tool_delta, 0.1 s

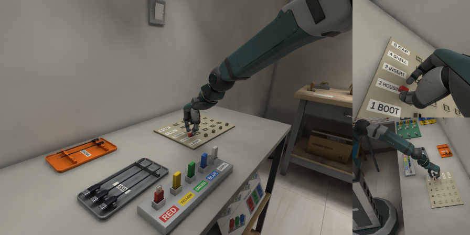R 68 294 668, 0 100 0, -50 1 86, 9, tips 15 30 124, 15 64 125, 7 44 75. Base. Camera 328, 2 35 94, 100 -5 0

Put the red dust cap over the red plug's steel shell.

R500500508500500500501t500500500i500501500m500500500
